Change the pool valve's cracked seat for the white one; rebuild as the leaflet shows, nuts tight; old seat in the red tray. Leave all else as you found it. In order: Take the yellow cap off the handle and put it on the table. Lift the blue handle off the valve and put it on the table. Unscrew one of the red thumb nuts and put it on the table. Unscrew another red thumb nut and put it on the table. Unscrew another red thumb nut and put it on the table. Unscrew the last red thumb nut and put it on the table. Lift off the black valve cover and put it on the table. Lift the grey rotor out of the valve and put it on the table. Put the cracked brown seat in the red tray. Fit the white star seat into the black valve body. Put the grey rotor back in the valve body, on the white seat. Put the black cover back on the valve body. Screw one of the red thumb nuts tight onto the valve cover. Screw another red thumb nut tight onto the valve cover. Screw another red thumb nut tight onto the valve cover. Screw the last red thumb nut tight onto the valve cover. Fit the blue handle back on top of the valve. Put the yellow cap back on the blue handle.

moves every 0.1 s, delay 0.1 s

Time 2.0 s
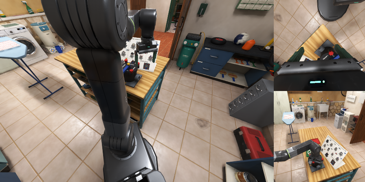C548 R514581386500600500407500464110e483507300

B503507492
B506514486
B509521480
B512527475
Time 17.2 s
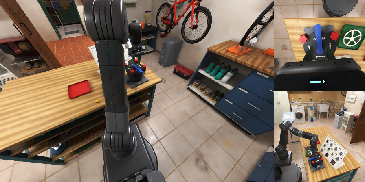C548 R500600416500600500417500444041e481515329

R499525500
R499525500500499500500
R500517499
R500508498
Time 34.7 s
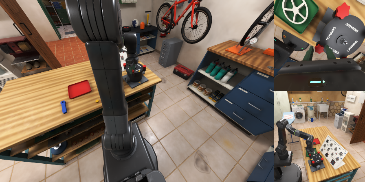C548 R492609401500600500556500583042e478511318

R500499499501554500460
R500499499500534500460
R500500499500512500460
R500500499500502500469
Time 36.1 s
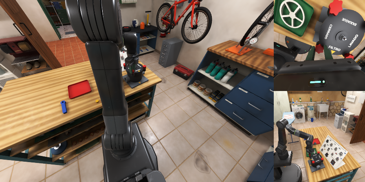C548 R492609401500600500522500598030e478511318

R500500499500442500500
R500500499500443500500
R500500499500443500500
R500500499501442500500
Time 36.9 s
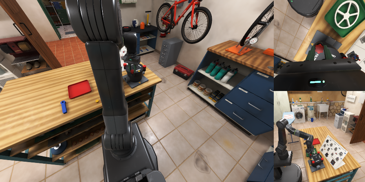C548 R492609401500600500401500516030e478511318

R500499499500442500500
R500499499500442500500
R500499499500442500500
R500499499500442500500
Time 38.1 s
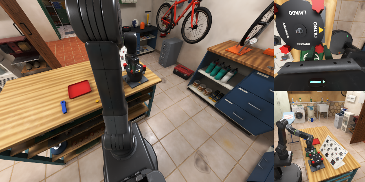C548 R492609401500600500573500432030e478511318

hold
hold
hold
R500500499500524500500
R500500499500548500500
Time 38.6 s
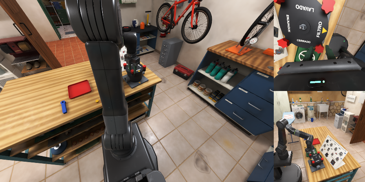C548 R492609401500600500573500432042e478511318

R500500499500557500500
R499500499500558500500
R499499499500558500500
R500499499500558500500
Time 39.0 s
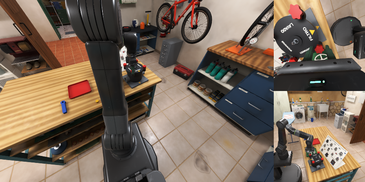C548 R492609401500600500496500400042e478511318

R500499499500558500500
R500500499500558500500
R500500499500558500500
R500500499500557500500
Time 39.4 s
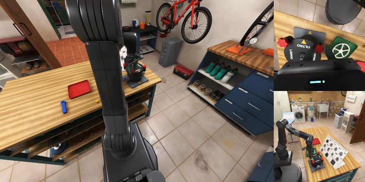C548 R492609401500600500421500439042e478511318

R499499499500557500500
R499499499500558500500
R500499500500558500500
R500500499500558500500
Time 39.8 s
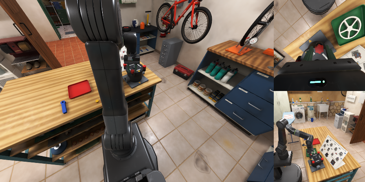C548 R492609401500600500405500531042e478511318

R500500499500558500500
R500499499501558500500
R500499499501557500500
R500500499500557501500
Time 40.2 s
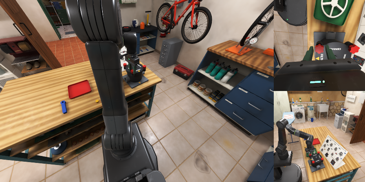C548 R492609401500600500453500588042e478511318

R499500499500558501500
R500500499500558500500
R500499499500558500500
R500499499500558500500
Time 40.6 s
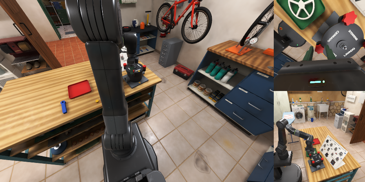C548 R492609401500600500538500593042e478511318

R500499499500558500500
R499500499500553500460
R499500499500533500460
R500500499500512500460
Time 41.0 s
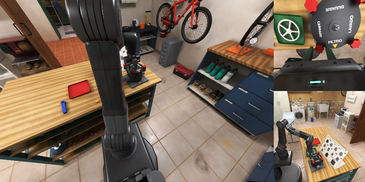C548 R492609401500600500593500538042e478511318

R500499499
R500499499500500500490
R500499499500500500490
R500499499500500500490
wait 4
R500499499500475500500
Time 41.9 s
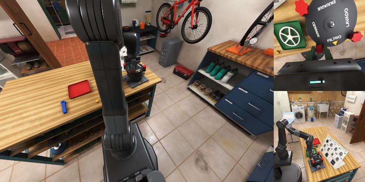C548 R492609401500600500594500533030e478511318

R500499499500451500500
R500499499500443500500
R500499499500443500500
R500499499500442500500
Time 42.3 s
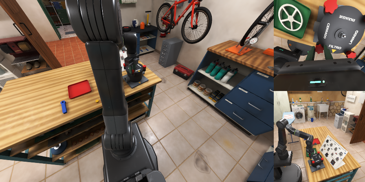C548 R492609401500600500533500595030e478511318

R500499499500442500500
R500499499500442500500
R500499499501442500500
R500499499500442500500
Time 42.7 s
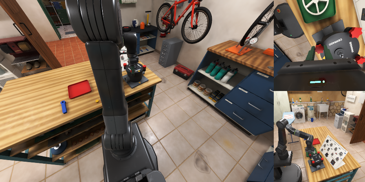C548 R492609401500600500448500586030e478511318

R500499499500442500500
R500499499500443500500
R500499499500443500500
R500499499500442500500
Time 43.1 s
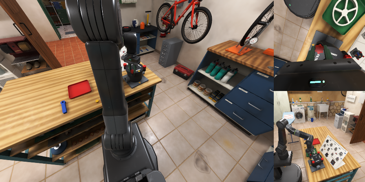C548 R492609401500600500404500527030e478511318

R500499499500442500500
R500499499500442500500
R500499499500442500500
R500499499500442500500
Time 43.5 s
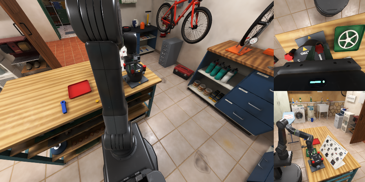C548 R492609401500600500418500443030e478511318

R500499499500442500500
R500499499500442500500
R500499499500442500500
R500499499500442500500
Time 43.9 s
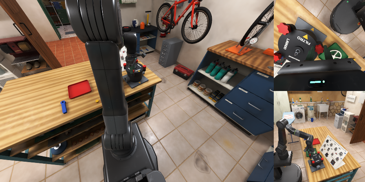C548 R492609401500600500491500400030e478511318

R500499499500442500500
R500499499500443500500
R500499499500447500512
R500499499500466500500
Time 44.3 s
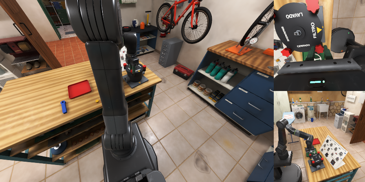C548 R492609401500600500569500427030e478511318

hold
R500499499500498500500
hold
hold
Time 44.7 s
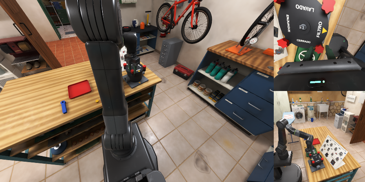C548 R492609401500600500576500435042e478511318

R500499499500525500500
R500499499500549500500
R499500499500557500500
R499500499500557500500
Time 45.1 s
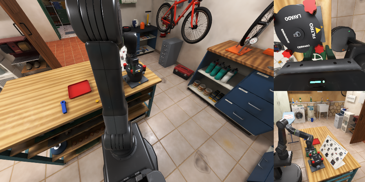C548 R492609401500600500529500404042e478511318

R500499499500558500500
R500499499500558500500
R500499499500558500500
R500500499500558500500
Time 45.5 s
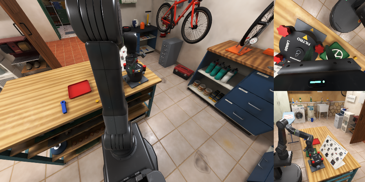C548 R492609401500600500445500417042e478511318

R500500499500558500500
R499499499500557500500
R499499499500557500500
R500499499500558500500
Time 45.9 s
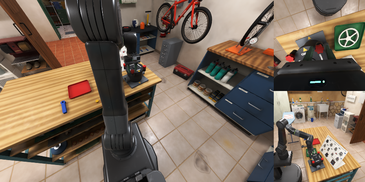C548 R492609401500600500401500488042e478511318

R500500499500558500500
R500500500500558500500
R500500499500558500500
R500499499500558501500
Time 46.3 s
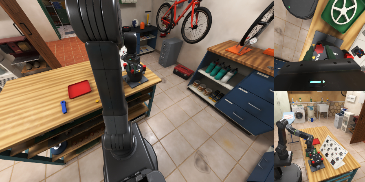C548 R492609401500600500435500576042e478511318

R500499499500557501500
R500499499500557500500
R499499499500558500500
R499499499500558500500
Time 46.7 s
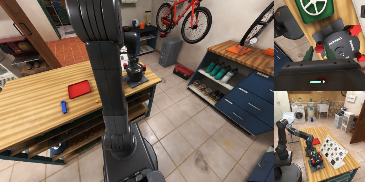C548 R492609401499600500517500599042e478511318

R500500499500558500500
R500500499500558500500
R500499499500557500500
R500499499500553500460
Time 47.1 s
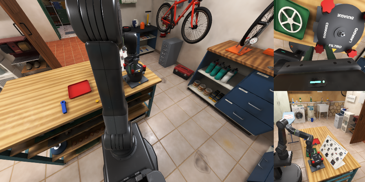C548 R492609401499600500586500552042e478511318

R500499499500534500460
R500500499500512500460
hold
R500500499500500499490
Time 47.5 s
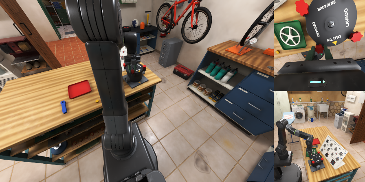C548 R492609401499600500594501533030e478511318

R500500499500500500490
R500500499500500500490
hold
hold
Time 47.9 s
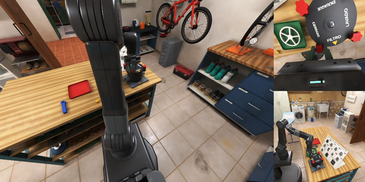C548 R492609401500600500594500533030e478511318

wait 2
R500500499500476500500
R500499499500451500500
R500499499500443500500
R500499499501442500500
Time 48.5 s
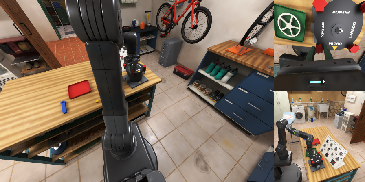C548 R492609401500600500552500585030e478511318

R500499499501442500500
R500499499500442500500
R500499499500442500500
R500499499501442500500
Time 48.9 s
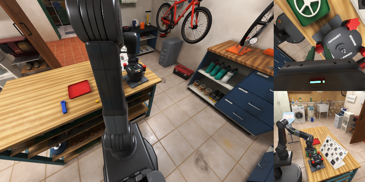C548 R492609401500600500468500595030e478511318

R500499499501443500500
R500499499501443500500
R500499499501442500500
R500499499500442500500
